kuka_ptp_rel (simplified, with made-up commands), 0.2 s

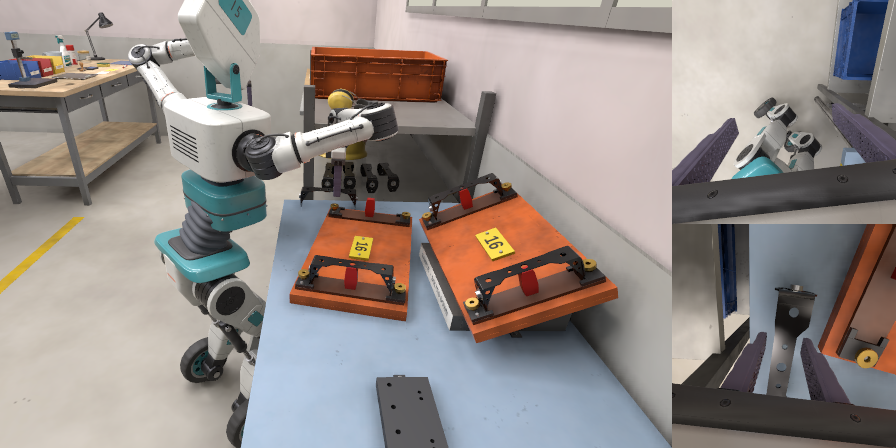R joints 113 36 -111 112 -75 78 115, 410 -137 918, 0 0 -100, -70 -71 0, 46. L joints 11 119 24 122 134 -101 100, 270 330 1110, 0 0 -100, 87 -50 0, 128. Torso joints 316. Base. Camera -512 -1105 1497, 61 64 -47, 74 -67 4

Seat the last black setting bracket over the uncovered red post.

R: PTP_REL {A1 0.00, A2 0.02, A3 -0.01, A4 0.04, A5 -0.02, A6 -0.02, A7 0.05}
R: GRIP(0.5)
